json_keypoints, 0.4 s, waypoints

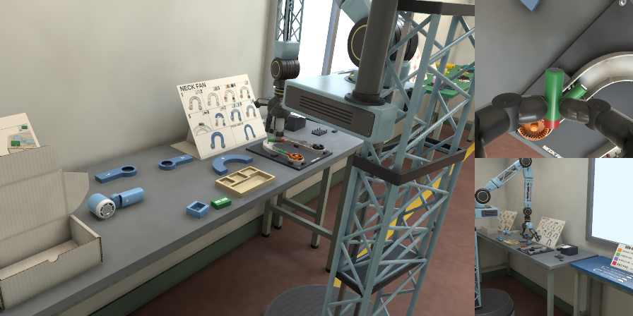R 468 -49 91, 1 -1 -100, 79 -61 2, 10, tips 0 -18 157, 30 105 171, 0 15 160, -30 105 172. Base. Camera -572 961 626, 72 -57 -40, -59 -80 7
{"arm": {"points": [466.3, -48.2, 210.8, 456.2, -39.8, 90.6, 480.0, -58.1, 91.0], "thumb": [0.0, -18.4, 157.4], "index": [30.3, 105.1, 170.8], "middle": [0.0, 14.9, 159.6], "ring": [-30.3, 104.8, 171.6]}, "base": [0.0, 0.0, 0.000]}

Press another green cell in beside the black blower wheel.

{"arm": {"points": [480.7, -166.2, 191.0, 476.9, -157.9, 70.9, 485.2, -176.1, 71.1], "thumb": [0.0, -15.8, 156.2], "index": [30.3, 105.5, 170.8], "middle": [0.0, 12.3, 157.9], "ring": [-30.3, 104.7, 171.7]}, "base": [0.2, 0.0, 0.001]}
